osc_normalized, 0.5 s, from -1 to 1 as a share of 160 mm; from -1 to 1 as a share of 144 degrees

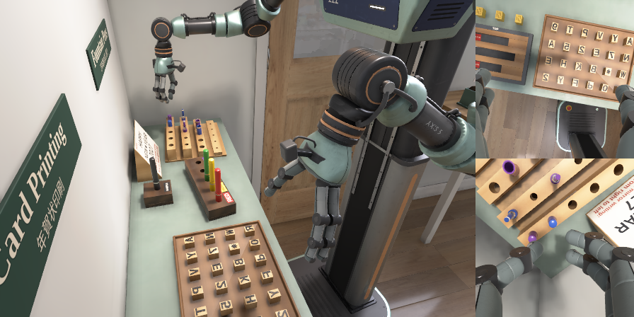R 455 -532 170, 6 7 -100, 70 71 9, 23, tips 0 -21 145, 12 19 146, -12 19 146. L 402 262 269, 37 0 -93, 0 -100 0, 126, tips 0 75 145, 12 -74 147, -12 -74 147. Base. Camera 617 559 625, -31 -77 -56, -93 38 0

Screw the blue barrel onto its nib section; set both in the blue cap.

[0.008, 0.007, -0.210, -0.005, 0.001, 0.000, 0.63, 0.000, 0.000, 0.000, 0.000, 0.000, 0.000, 0.000, 0.000, 0.000, -0.001, 0.006, -0.001, 0.000, 0.000, 0.000, -1.00, 0.000, 0.000, 0.000, 0.000, 0.000, 0.000, 0.000, 0.000, 0.000, 0.001, 0.003, 0.000]
